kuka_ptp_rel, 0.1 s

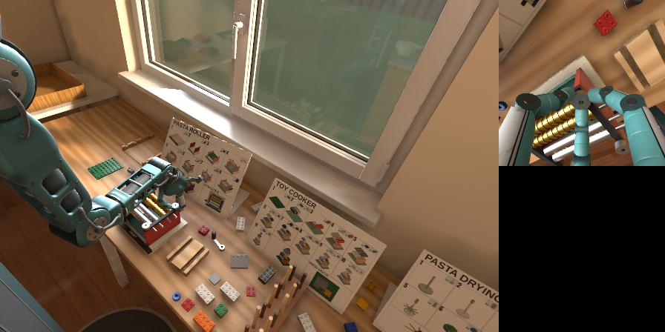R joints -32 1 85 7 -47 169, 389 206 131, -1 0 -100, -77 -64 1, 19, tips 0 -19 152, 15 9 152, -15 9 152. Torso joints 831. Base. Camera 161 -458 918, 49 58 -64, 81 -57 10

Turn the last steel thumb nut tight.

PTP_REL {A1 0.33, A2 -0.07, A3 0.08, A4 2.42, A5 -0.27, A6 -4.46}
GRIP(6.5)
SET_thumb({thumb_x 0.0, thumb_y -4.0, thumb_z 1.5})
SET_index({index_x 3.7, index_y 2.6, index_z 1.6})
SET_middle({middle_x -3.6, middle_y 2.6, middle_z 1.7})
